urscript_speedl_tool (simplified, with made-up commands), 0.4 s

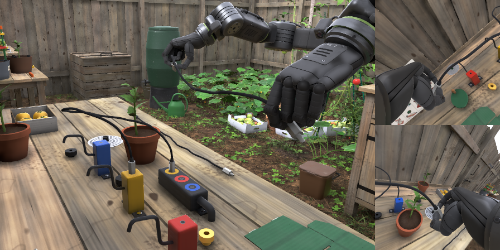R -38 135 919, -32 92 -25, -92 -24 30, 3, tips 14 28 90, 15 49 91, 5 38 52, -8 36 47, -18 35 42. L 131 135 395, -13 99 2, 87 11 47, 2, tips 15 -28 90, 15 -49 91, 6 -38 52, -9 -36 47, -18 -35 43. Base. Camera 391, 1 31 95, 100 -2 0

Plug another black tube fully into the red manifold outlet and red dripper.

right: speedl(in_tool([0.001, 0.000, 0.000, 0.00, 0.00, 0.00]), a=5)
right: rq_move(255)
right: set_thumb([0.000, 0.000, 0.000])
right: set_index([0.000, 0.000, 0.000])
right: set_middle([0.000, 0.000, 0.000])
right: set_ring([0.000, 0.000, 0.000])
right: set_little([0.000, 0.000, 0.000])
left: speedl(in_tool([-0.001, 0.000, 0.000, 0.00, 0.00, 0.00]), a=5)
left: rq_move(255)
left: set_thumb([0.000, 0.000, 0.000])
left: set_index([0.000, 0.000, 0.000])
left: set_middle([0.000, 0.000, 0.000])
left: set_ring([0.000, 0.000, 0.000])
left: set_little([0.000, 0.000, 0.000])
set_base([0.045, 0.165, -0.084])
